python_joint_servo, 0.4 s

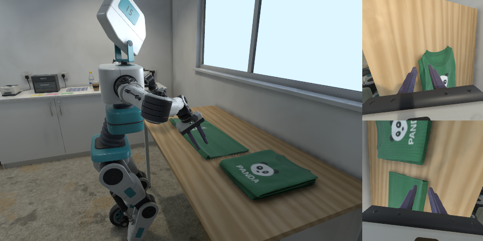R joints 102 85 -119 144 -130 67 -22, 382 -303 871, 47 0 -88, -88 0 -47, 40. L joints -6 100 -10 144 57 -58 -24, 377 326 886, 47 0 -89, 89 1 47, 40. Torso joints 335. Base. Camera -48 -1147 1338, 33 88 -34, 94 -35 0
right.servo_j([1.787, 1.481, -2.080, 2.513, -2.261, 1.163, -0.383])
right.gripper.move(0.040)
left.servo_j([-0.098, 1.747, -0.179, 2.509, 0.990, -1.016, -0.420])
left.gripper.move(0.040)
torso.move(0.335)
base.move(0.000, 0.000, 0.000)

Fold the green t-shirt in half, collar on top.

right.servo_j([1.786, 1.469, -2.079, 2.511, -2.262, 1.165, -0.373])
left.servo_j([-0.133, 1.723, -0.133, 2.505, 0.993, -1.037, -0.441])
base.move(-0.001, 0.000, 0.006)
